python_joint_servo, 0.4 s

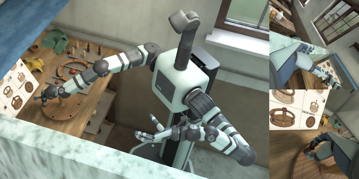R joints 97 1 -14 46 36 -44 81, 622 -425 72, 20 -7 -98, -28 -96 1, 29, tips 12 18 104, 19 60 105, 5 60 105, -8 34 55. L joints 151 104 64 141 36 1 33, 421 217 445, 34 -93 10, -92 -31 25, 81, tips 13 10 103, 18 -89 104, 3 -89 105, -11 -90 102. Torso joints 757. Base. Camera 1026 869 1553, -44 -54 -72, -83 55 9
right.servo_j([1.699, 0.021, -0.253, 0.804, 0.625, -0.765, 1.408])
right.gripper.move(0.029)
right.move_thumb(0.012, 0.018, 0.104)
right.move_index(0.019, 0.060, 0.105)
right.move_middle(0.005, 0.060, 0.105)
right.move_ring(-0.008, 0.034, 0.055)
left.servo_j([2.633, 1.808, 1.124, 2.470, 0.632, 0.009, 0.578])
left.gripper.move(0.081)
left.move_thumb(0.013, 0.010, 0.103)
left.move_index(0.018, -0.089, 0.104)
left.move_middle(0.003, -0.089, 0.105)
left.move_ring(-0.011, -0.090, 0.102)
torso.move(0.757)
base.move(0.000, 0.000, 0.000)

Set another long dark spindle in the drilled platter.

right.servo_j([1.893, 0.025, -0.218, 1.022, 0.656, -0.706, 1.364])
right.gripper.move(0.030)
right.move_index(0.019, 0.061, 0.105)
left.servo_j([2.634, 1.808, 1.124, 2.470, 0.633, 0.009, 0.579])
